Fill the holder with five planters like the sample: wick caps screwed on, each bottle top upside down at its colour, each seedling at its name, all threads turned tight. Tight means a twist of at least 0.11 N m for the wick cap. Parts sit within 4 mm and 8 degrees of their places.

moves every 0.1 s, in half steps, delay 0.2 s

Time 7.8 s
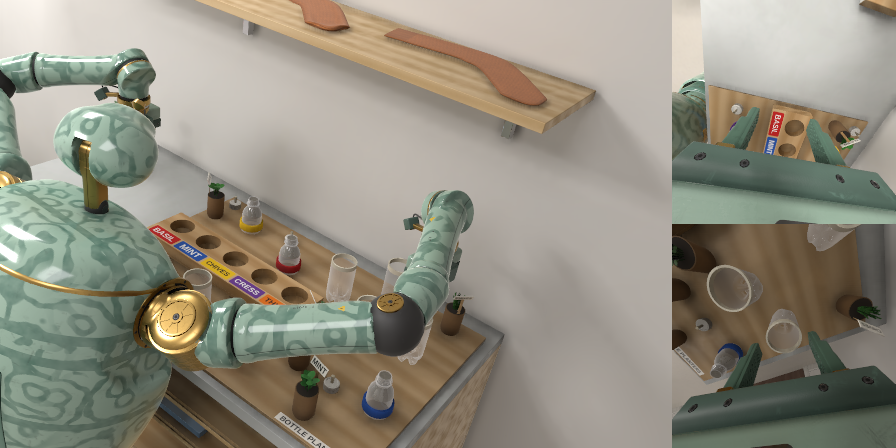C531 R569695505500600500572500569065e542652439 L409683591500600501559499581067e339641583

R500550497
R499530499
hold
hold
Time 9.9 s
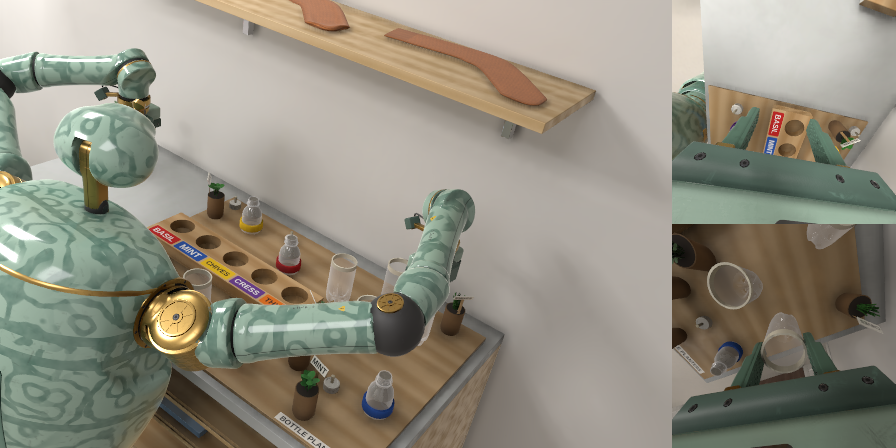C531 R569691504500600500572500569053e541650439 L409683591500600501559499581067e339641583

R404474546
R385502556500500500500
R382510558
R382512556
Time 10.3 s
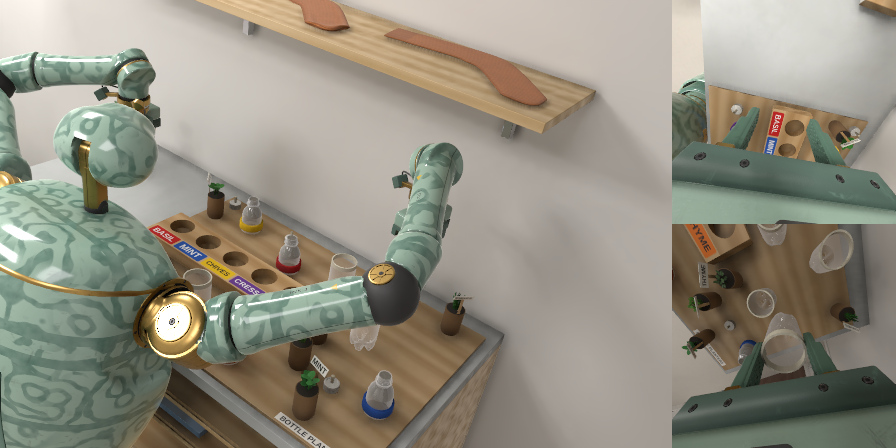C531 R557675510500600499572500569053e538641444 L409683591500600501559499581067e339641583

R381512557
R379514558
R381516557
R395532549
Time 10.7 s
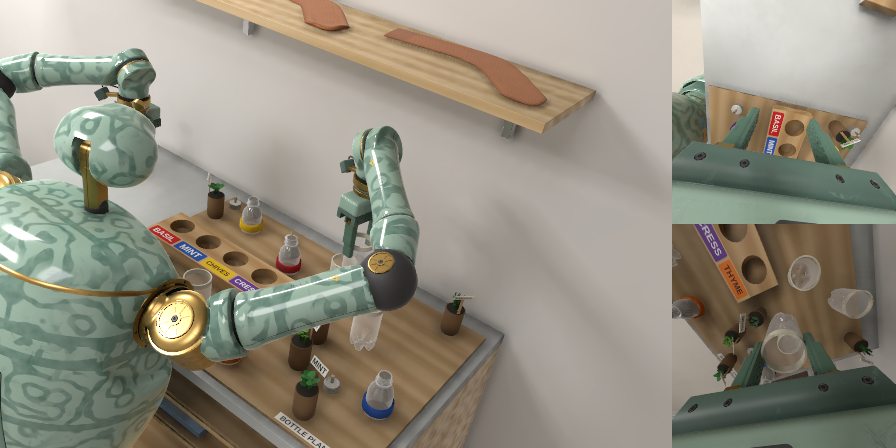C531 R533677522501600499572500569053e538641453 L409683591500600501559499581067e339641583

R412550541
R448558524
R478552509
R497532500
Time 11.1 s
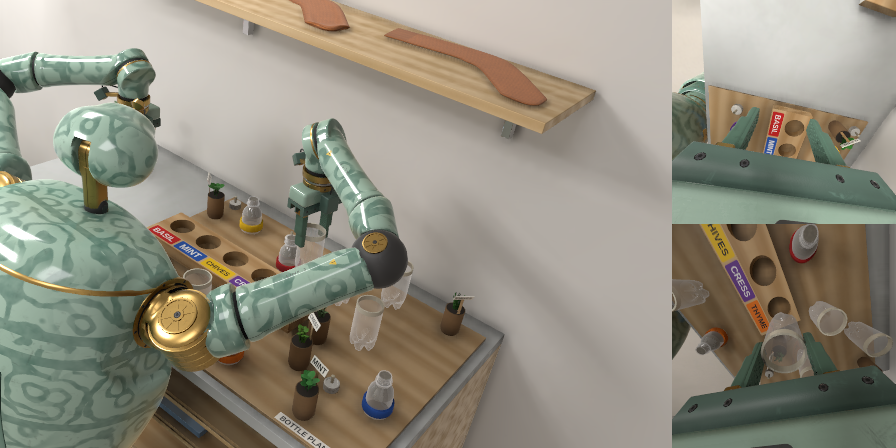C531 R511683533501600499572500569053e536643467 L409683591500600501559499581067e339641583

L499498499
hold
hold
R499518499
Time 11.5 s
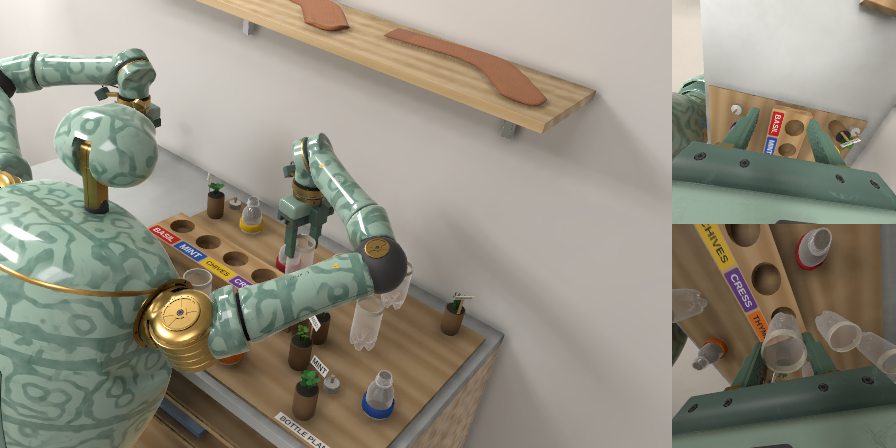C531 R508690534500600499572500569053e537647469 L409683591500600501559499581067e339641583

R500538497
R502552496
R501554499
R499544499
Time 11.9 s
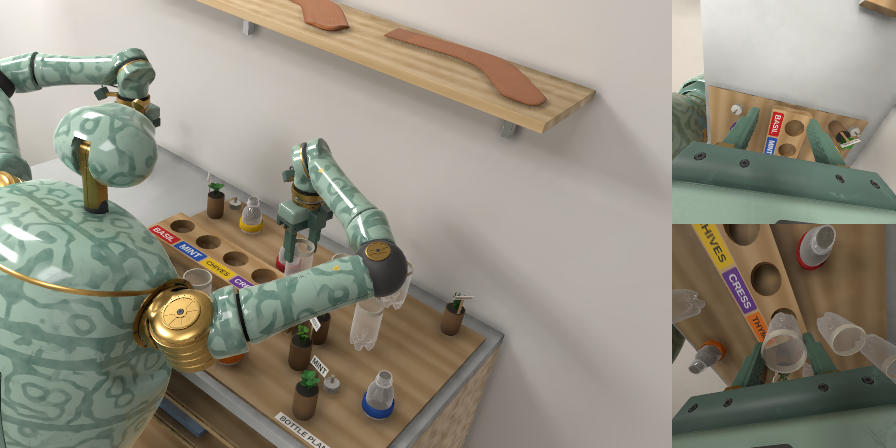C531 R508694534500600500572500569053e538649469 L409683591500600501559499581067e339641583

R499530499
R499516499
hold
hold
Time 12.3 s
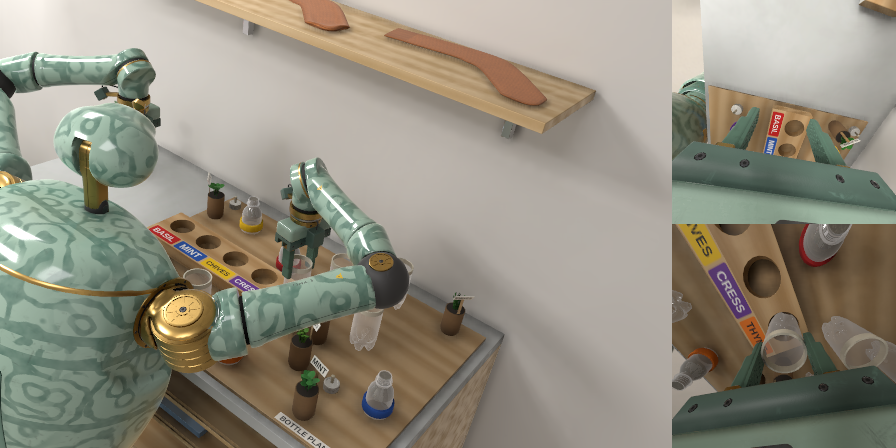C531 R508704533500600500572500569053e540655469 L409683591500600501559499581067e339641583

hold
R500502500500500500513
hold
hold
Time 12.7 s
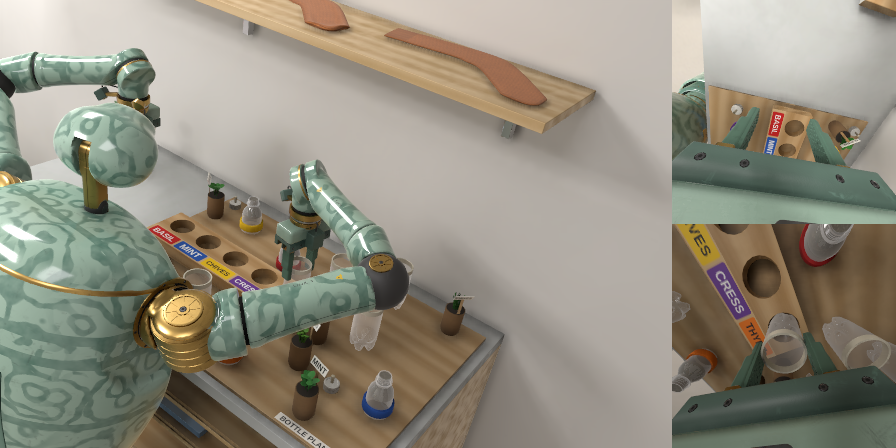C531 R508704533500600500572500569058e540655469 L409683591500600501559499581067e339641583

hold
R500484497
R503464497
R522452485
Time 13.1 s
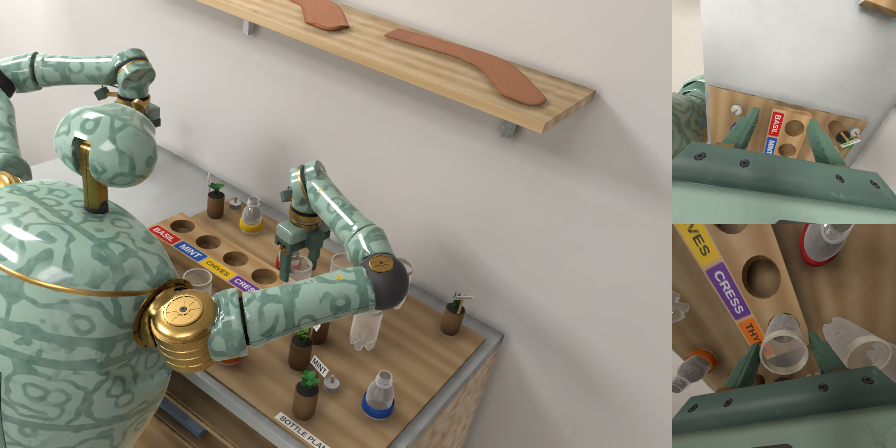C531 R508704533500600500572500569066e540655469 L409683591500600501559499581067e339641583

R552452465
R584466446
R601484435
R607498430
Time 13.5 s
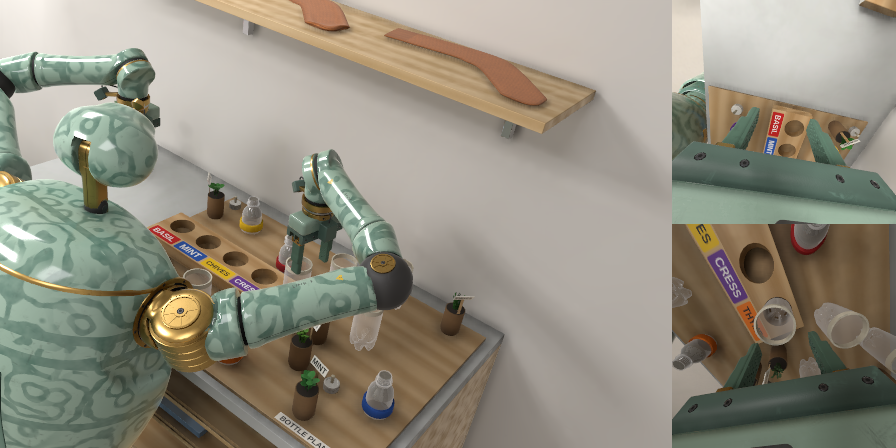C531 R516695529500600500572500569066e540651463 L409683591500600501559499581067e339641583

R604502430
R590502441
R568502456
R541502473
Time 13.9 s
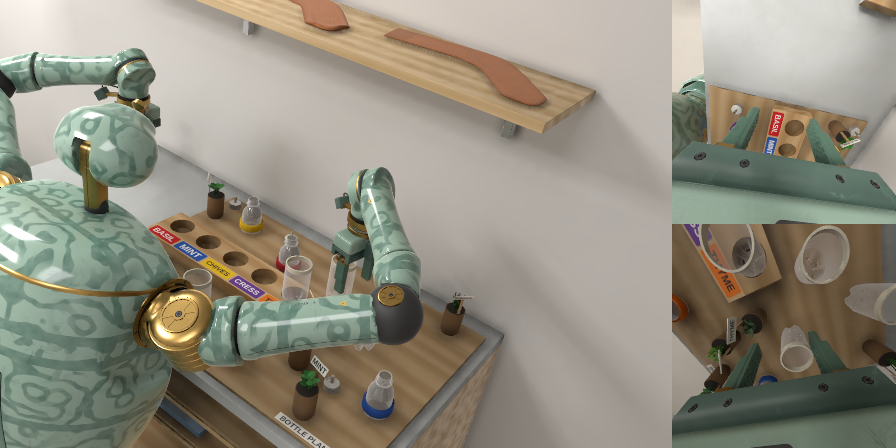C531 R540695513499600500572500569066e543653442 L409683591500600501559499581067e339641583

R517500489
hold
hold
R497524500
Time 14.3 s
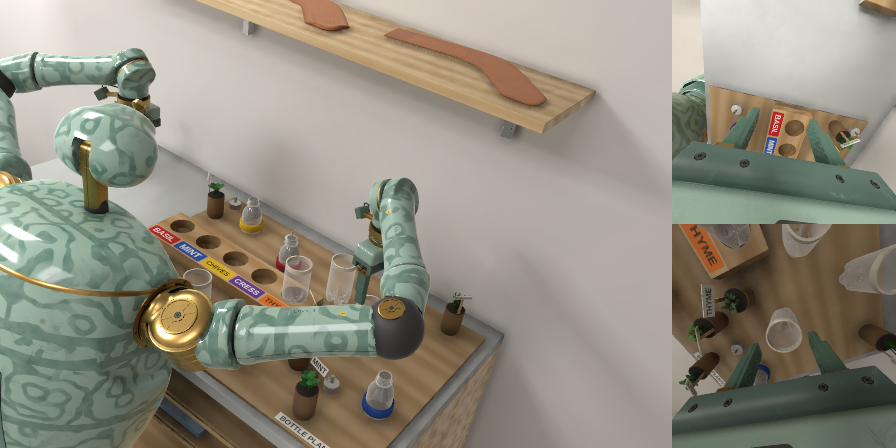C531 R545695510500600500572500569066e542653439 L409683591500600501559499581067e339641583

R497548500499500501500
R500556500
R500548500
R499528499
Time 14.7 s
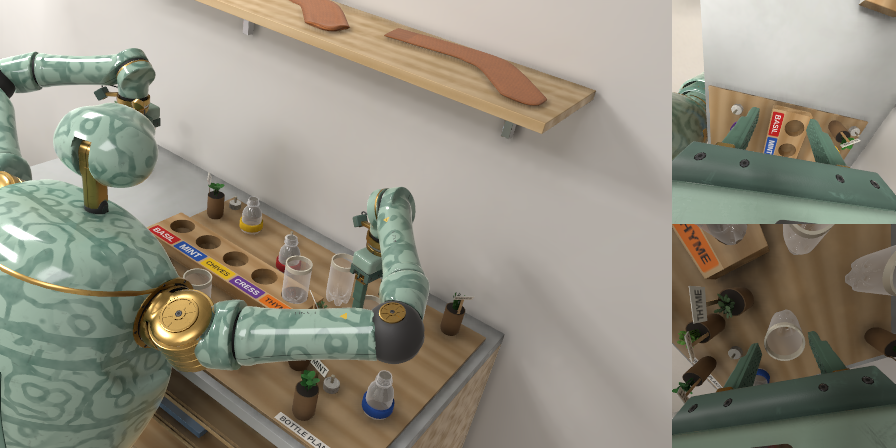C531 R545702510499600499572501569066e543656439 L409683591500600501559499581067e339641583

hold
hold
R499500499500500500497
R499500499500500500496
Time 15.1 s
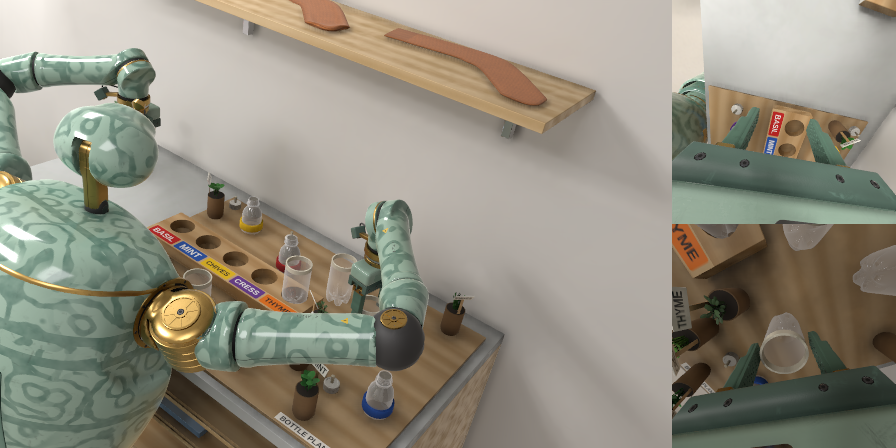C531 R545707510499600499572501569066e544659438 L409683591500600501559499581067e339641583

R499498499500500500497
R500498500
R500498500500500500497
hold
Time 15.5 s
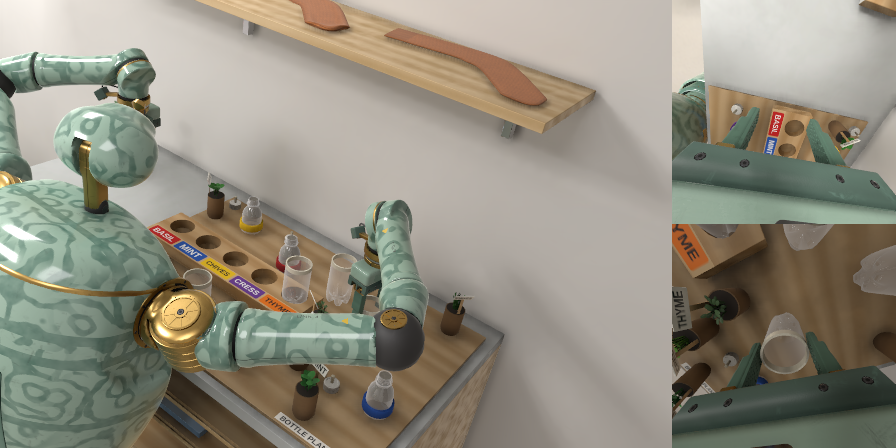C531 R545707510499600499572501569060e544659438 L409683591500600501559499581067e339641583

R499500499500500500497
hold
hold
hold
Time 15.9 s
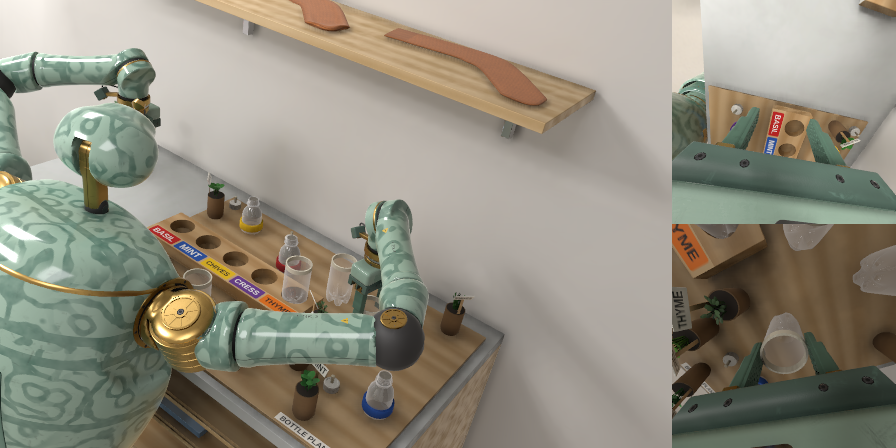C531 R545707510499600499572501569056e544659438 L409683591500600501559499581067e339641583

R500500500500500500497
R500496500
R499476499
R499448499
R500414500
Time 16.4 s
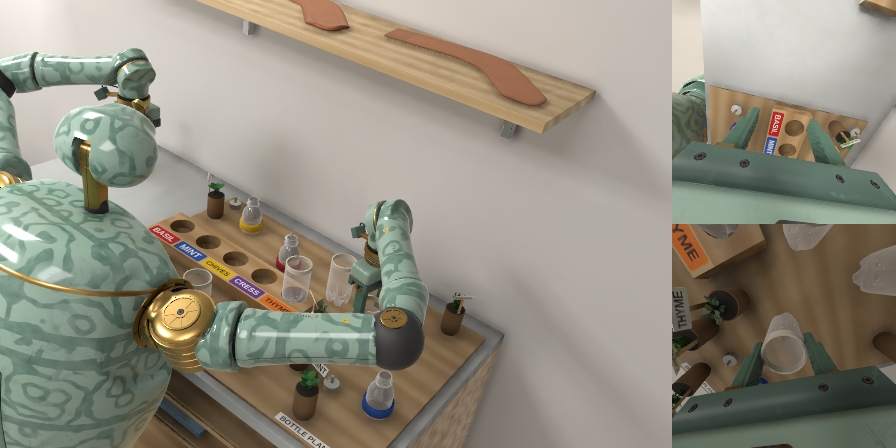C531 R545706510499600499572501569054e544659439 L409683591500600501559499581067e339641583

R499388501
R488376508
R473384517
R438424539
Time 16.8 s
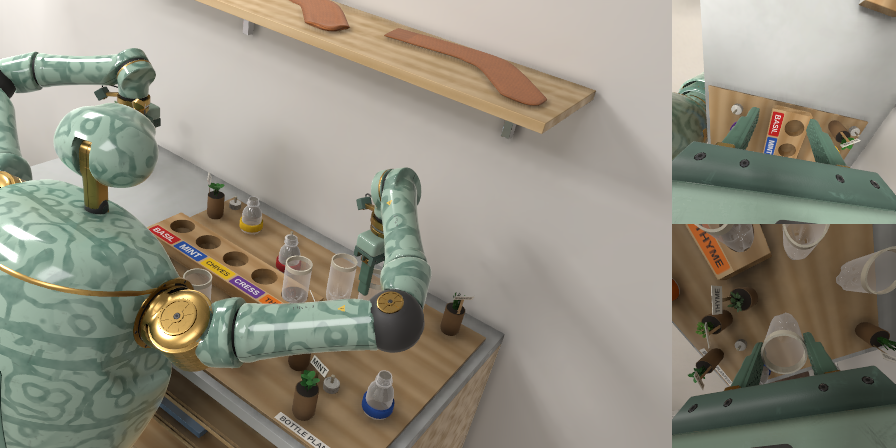C531 R545687510499600499572501569053e542651440 L409683591500600501559499581067e339641583

R407470562
R391496574500500500500
R387500576
R386502574
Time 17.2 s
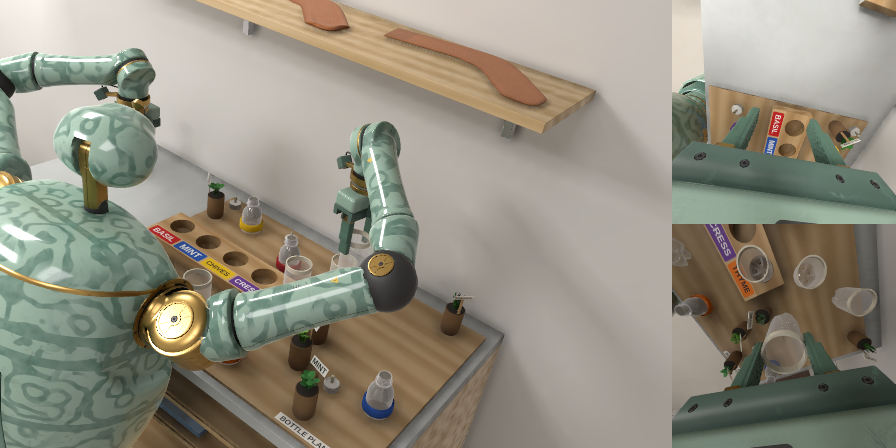C531 R531673520500600499572501569053e538641450 L409683591500600501559499581067e339641583

R386502574
R387502576
R393510573
R416544557
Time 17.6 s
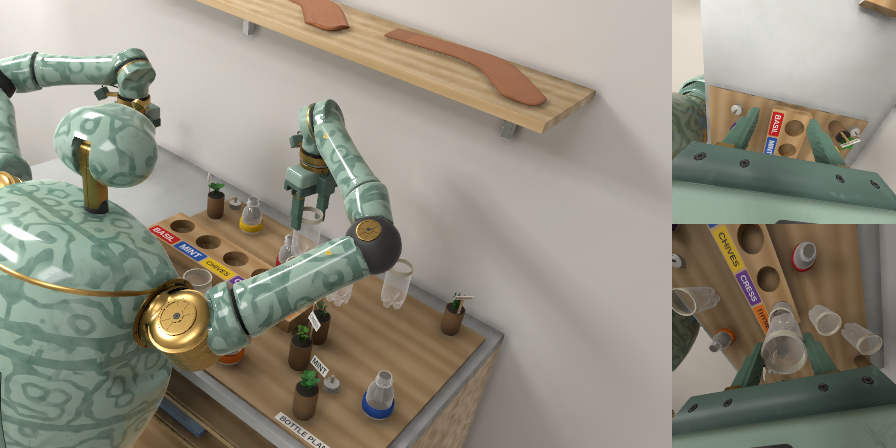C531 R507673536500600499572501569053e533638469 L409683591500600501559499581067e339641583

R444578536
R473580517
R491560505
R499532499
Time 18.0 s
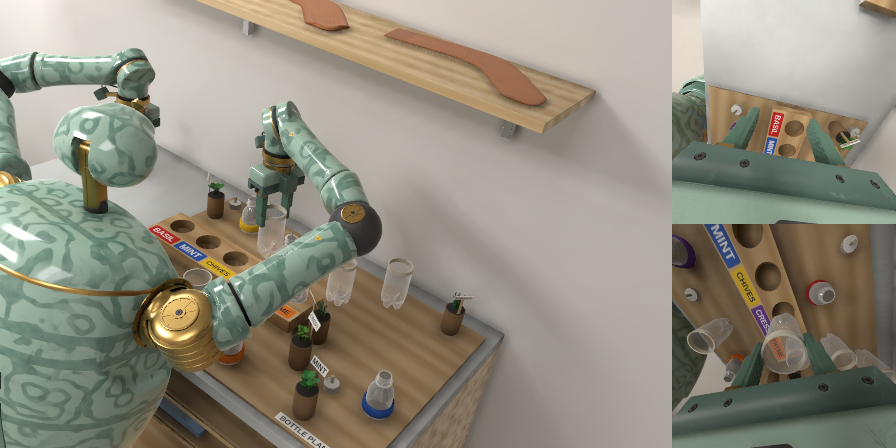C531 R491684546500600499572501569053e528642486 L409683591500600501559499581067e339641583

hold
hold
R499500499
R499504499
R500518500
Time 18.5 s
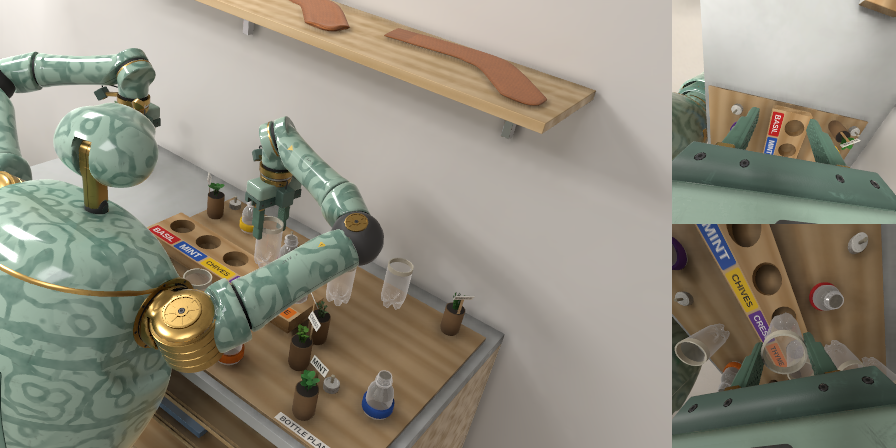C531 R491690547500600499572501569053e529647487 L409683591500600501559499581067e339641583

R500536500
R500550500
R499554499
R499546499
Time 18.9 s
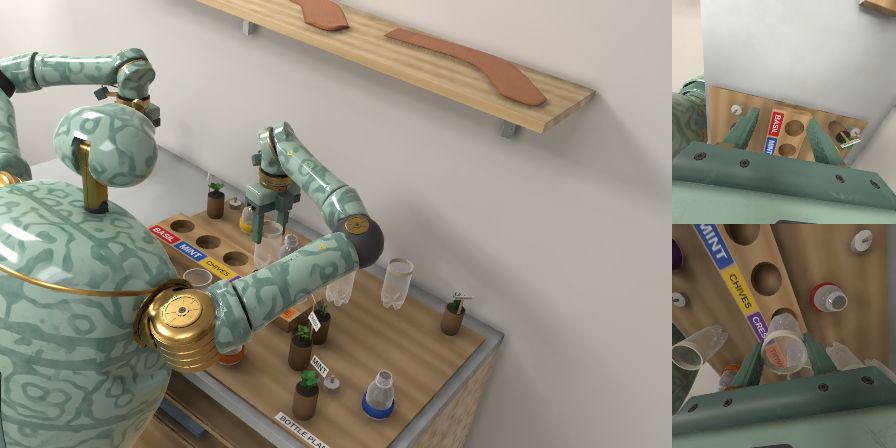C531 R491694547500600499572501569053e530650487 L409683591500600501559499581067e339641583

R499532499
R499514499
hold
hold
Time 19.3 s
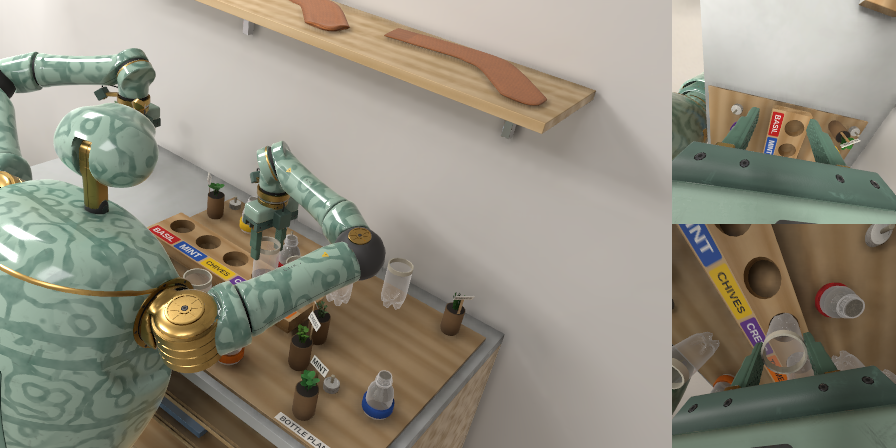C531 R491704547500600499572501569053e531656488 L409683591500600501559499581067e339641583

R500500497500500500513
hold
R500500500
hold
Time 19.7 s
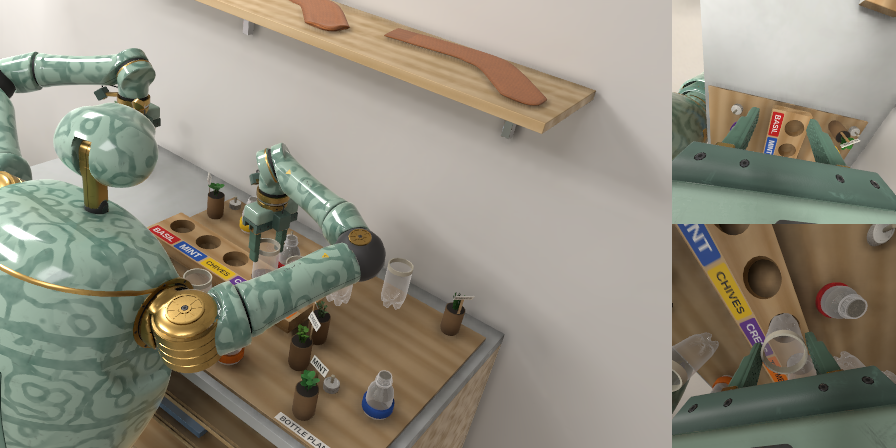C531 R491705547500600499572501569066e532656487 L409683591500600501559499581067e339641583

R499490499
R499472499
R506448497
R517424498
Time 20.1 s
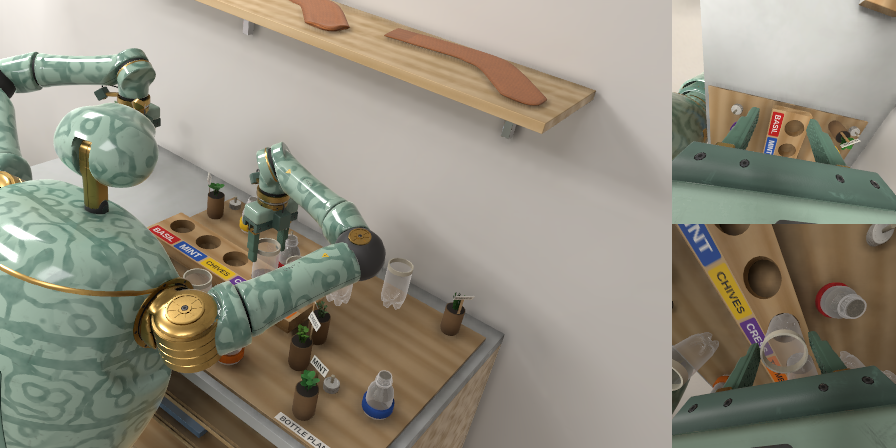C531 R491703547500600499572501569066e532656488 L409683591500600501559500581067e339641583

R544432497
R579468494
R606500491
R615514491
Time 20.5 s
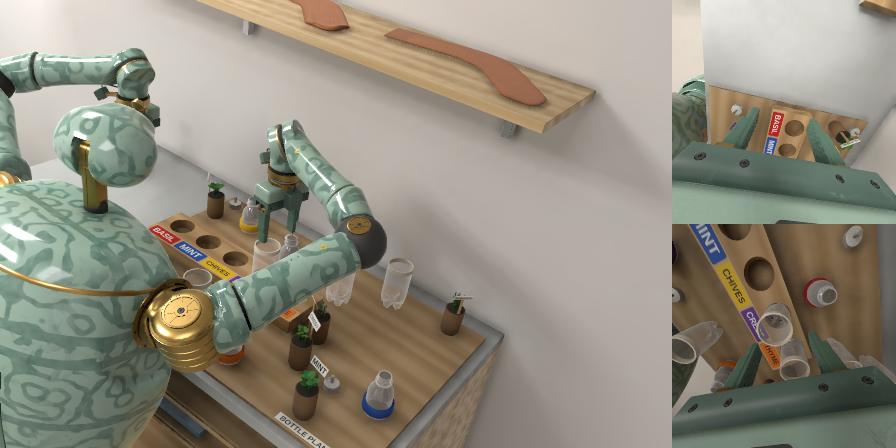C531 R497690546500600500572501569066e531648485 L409683591500600501559499581067e339641583

R611516492
R605514492
R588512494
R564508495
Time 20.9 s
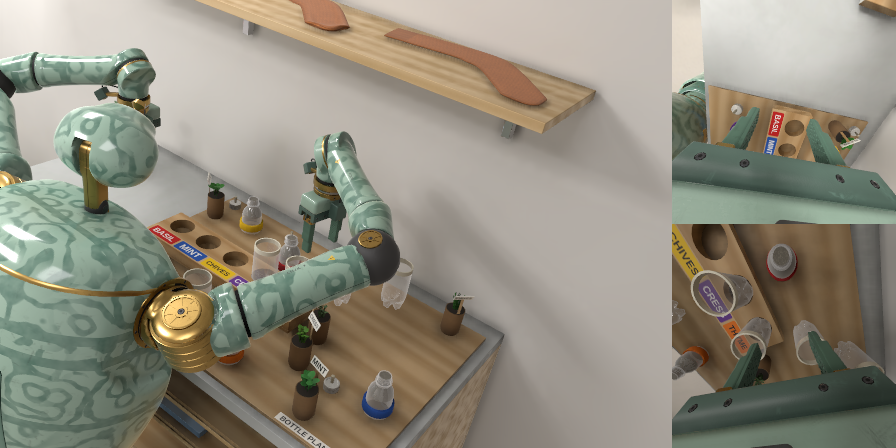C531 R521693545499600499572501569066e535649476 L409683591500600501559499581067e339641583

R535506497
hold
R503500500
R500498500
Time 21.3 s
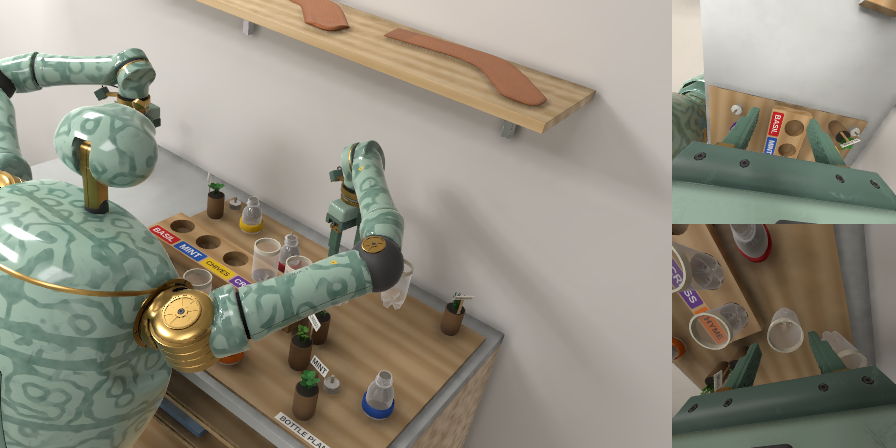C531 R533695544499600499572501569066e537649473 L409683591500600501559499581067e339641583

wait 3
R497498497
hold
R499498499
hold
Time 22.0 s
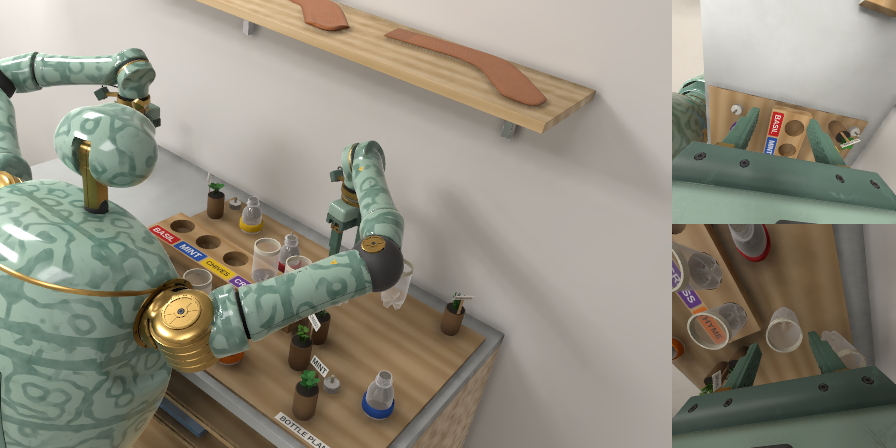C531 R533695544500600499572501569066e537649473 L409683591500600501559499581067e339641583

hold
R500522500
R500548500
R500556500
R500548500
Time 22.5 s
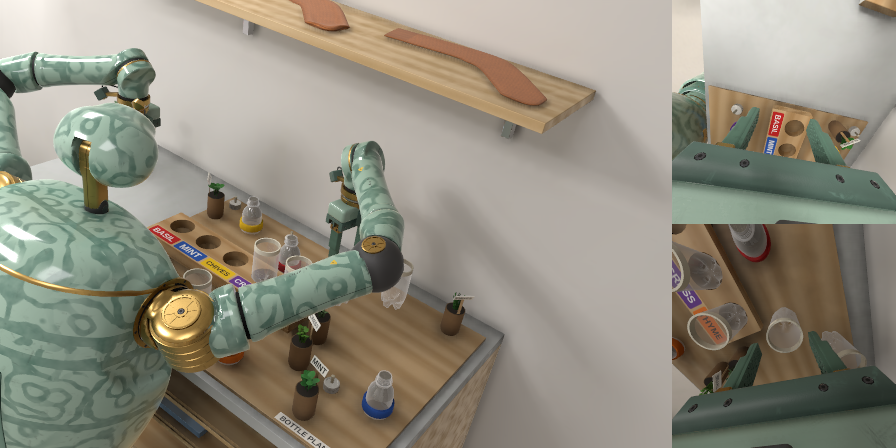C531 R533697544500600499572501569066e537650473 L409683591500600501559499581067e339641583

R499528499
hold
hold
R500498500500500500497
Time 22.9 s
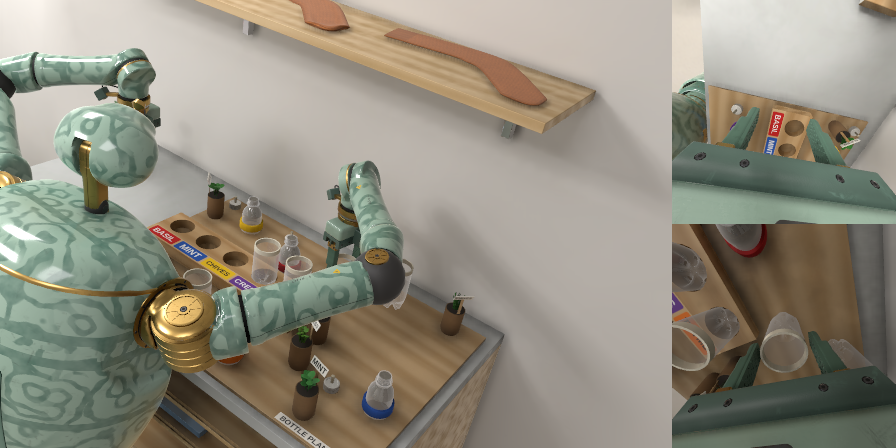C531 R533707544500600499572501569066e539656473 L409683591500600501559499581067e339641583

R500498500500500500496
R499498499500500500497
hold
R499500499500500500497
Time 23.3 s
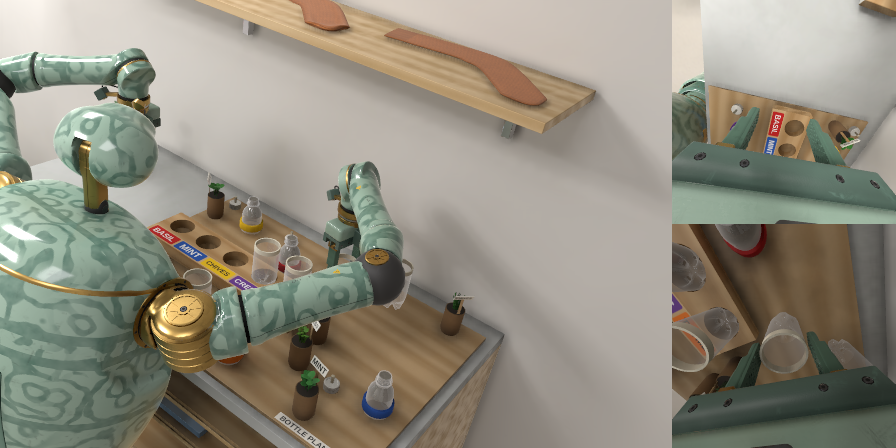C531 R533707544500600499572501569062e539656473 L409683591500600501559499581067e339641583

hold
R500500500500500500497
hold
hold
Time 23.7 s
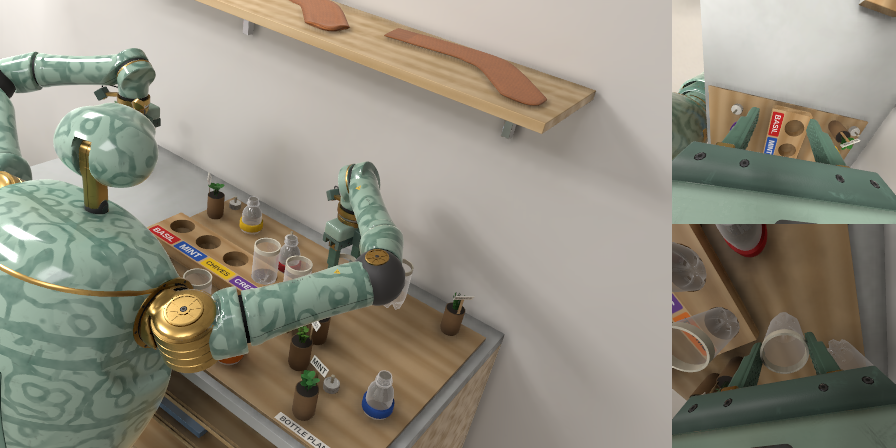C531 R533707544499600499572501569057e539656473 L409683591500600501559499581067e339641583

R499498499501500499497
hold
R499498499500500500500
hold
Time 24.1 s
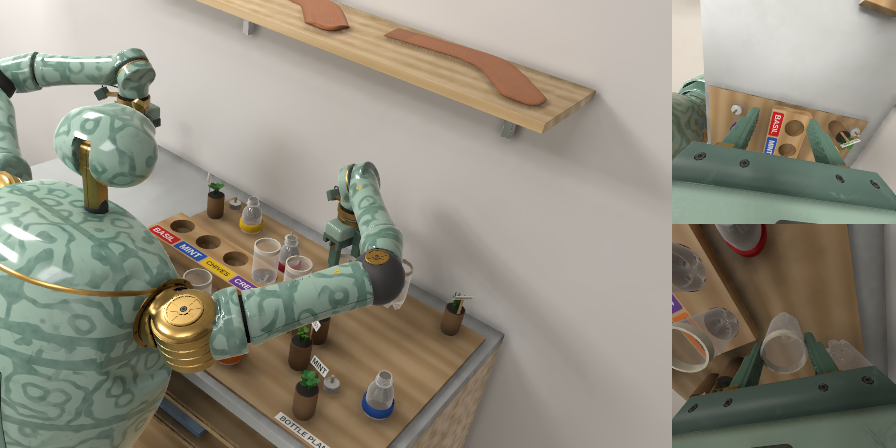C531 R533707544500600500572500569055e539656473 L409683591500600501559499581067e339641583

R500496500
R500476500
R499450499500500500497
R494416503500500500496
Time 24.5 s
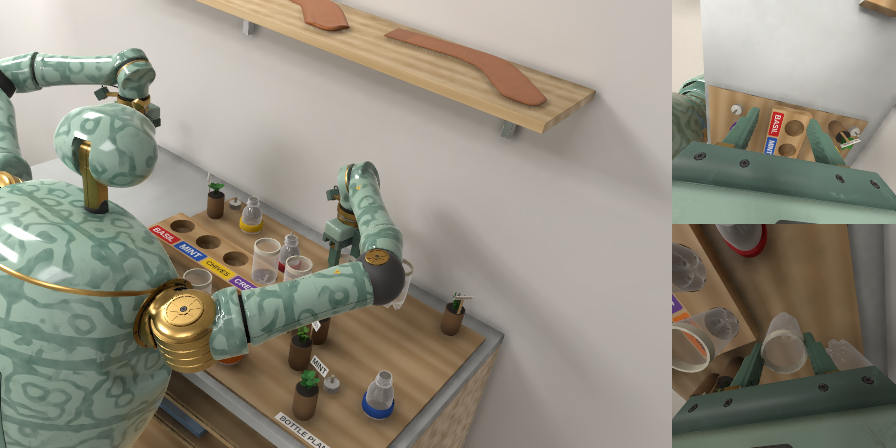C531 R533707544500600499572501569054e539656473 L409683591500600501559499581067e339641583

R485394514500500500508
R456410541
R427440568500500500508
R407464582e441482589
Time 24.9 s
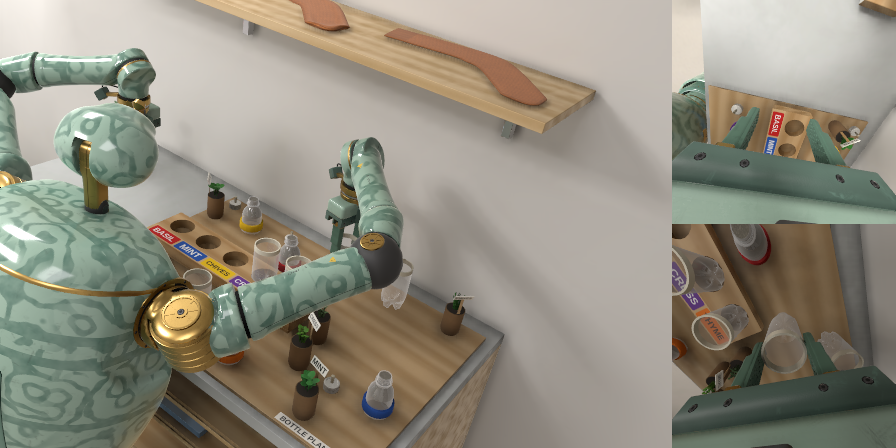C531 R532691546500600500572501569052e535647475 L409683591500600501559499581067e339641583

R397474577e436488584
R384482557e441490569
R374486533e452492548
R371492503e469496529
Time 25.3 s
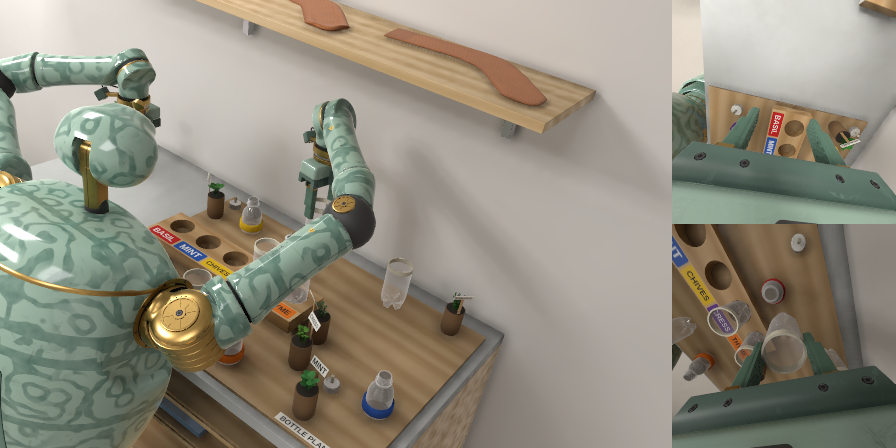C531 R511681563500600499572501569052e520640495 L409683591500600501559500581067e339641583

R372500480e481502521
R385516471e491514517
R402538471e496530523
R441550484
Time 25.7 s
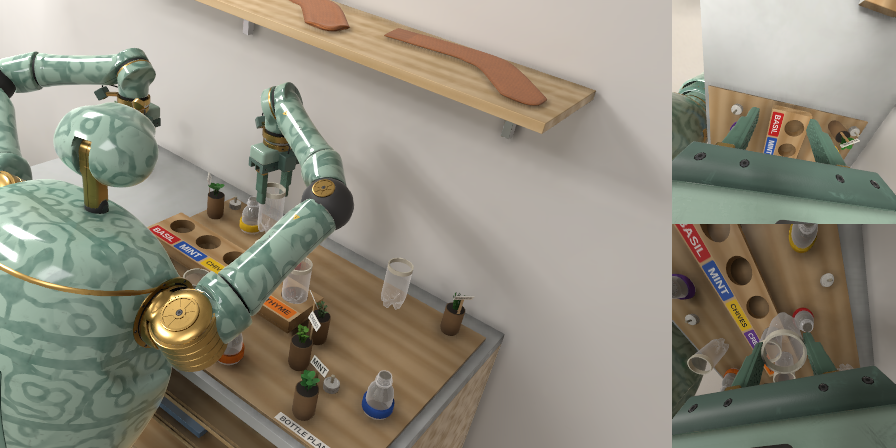C531 R487679564500600500572500569052e515640499 L409682591500600501559499581067e339640583

R479550492
R497532497
R501512499
hold
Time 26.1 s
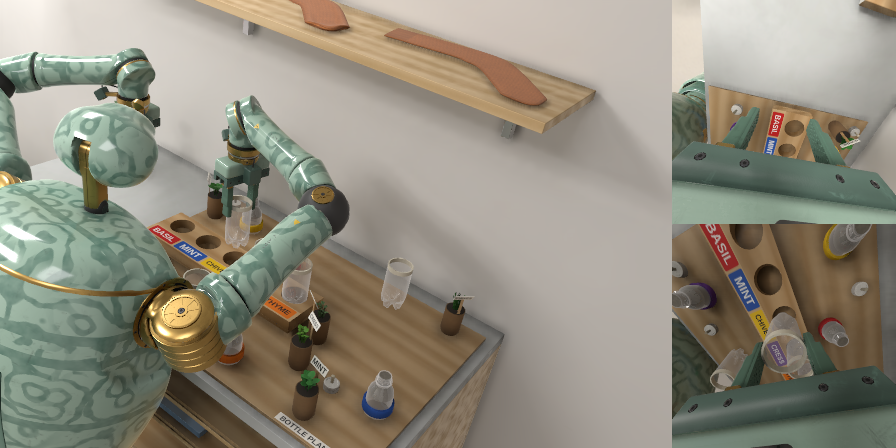C531 R473689560500600500572500569052e515646503 L409683591500600501559499581067e339641583

hold
hold
hold
R501498499
hold
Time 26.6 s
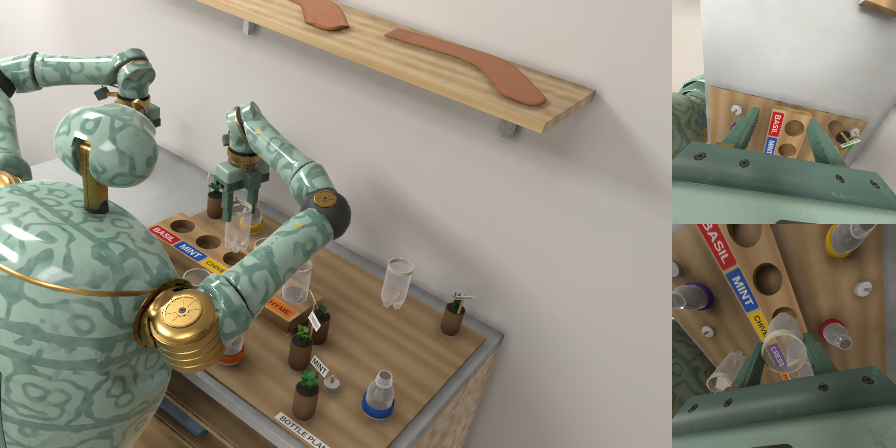C531 R473690560500600500572501569052e515647503 L409683591500600501559499581067e339641583

R501500499
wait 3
R500516500
R500536500
R500550500
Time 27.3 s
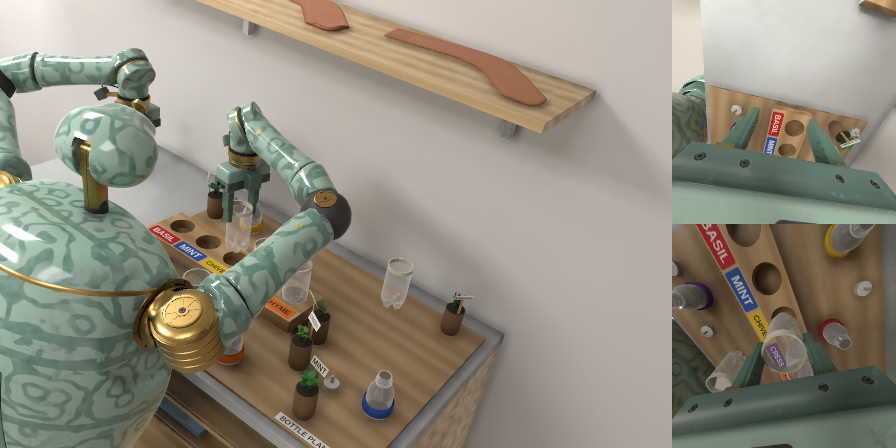C531 R473692560500600500572501569052e516648503 L409683591500600501559499581067e339641583

R499554499
R499546499
R499532499
R501514499
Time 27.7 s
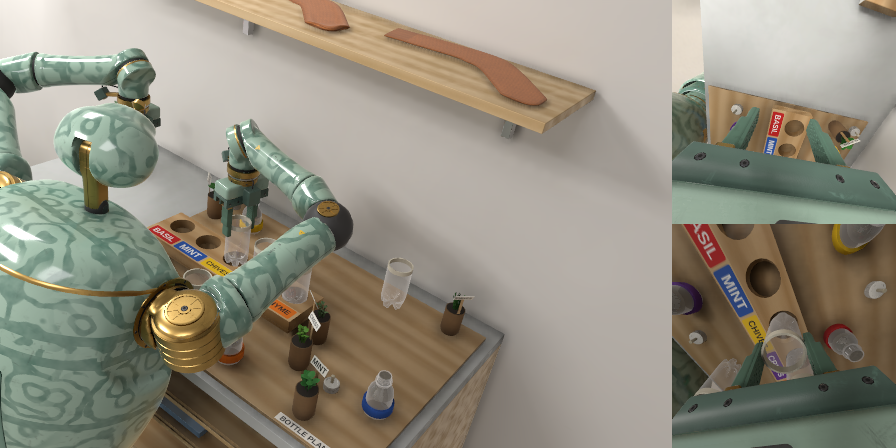C531 R473701560500600499572501569052e517653503 L409683591500600501559499581067e339641583

hold
R499500499
hold
R499500499499500499514
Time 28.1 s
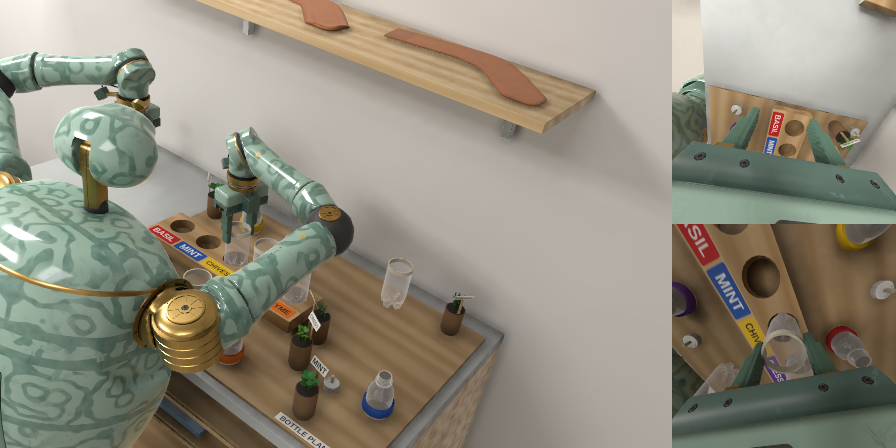C531 R474704560500600500572501569052e518656503 L409683591500600501559499581067e339641583

hold
R500498500500500500500
hold
R499494499 L502500496500502500500
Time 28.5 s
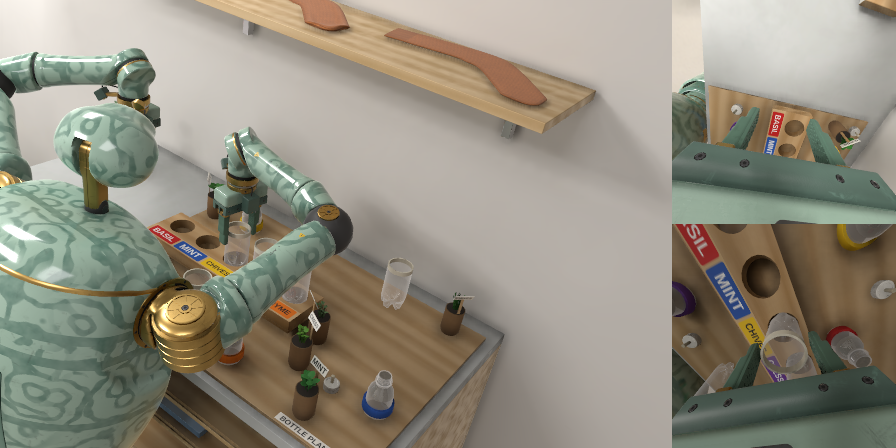C531 R473705560500600499572500569066e518656504 L409683591500600501559499581067e339641583

R500478497 L512502481500510500500
R507458496 L524504461500520500500
R539446483 L540510435500534500500
R572448468 L555514413500546500500
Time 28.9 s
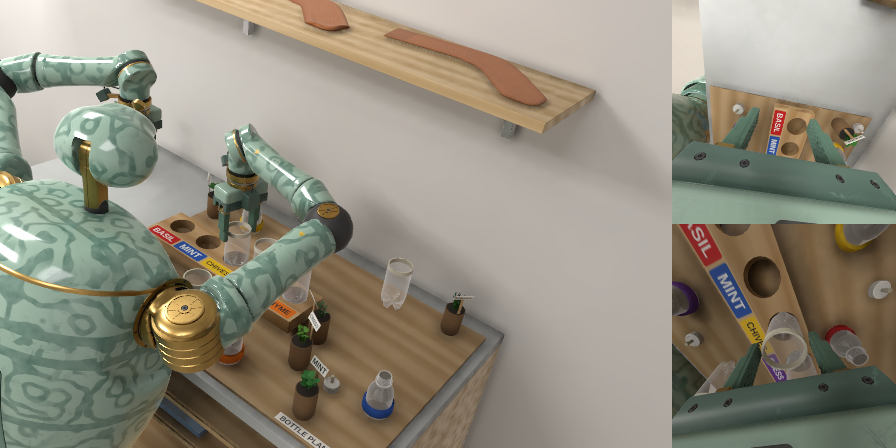C531 R474701560500600499572500569066e518655504 L411683589500600501563499578067e340640583

R602464457 L568514398499552499500
R613480451 L571516392499556499500
R618488450 L572518389499558499500e602474503
R618488450 L570518388499558499500
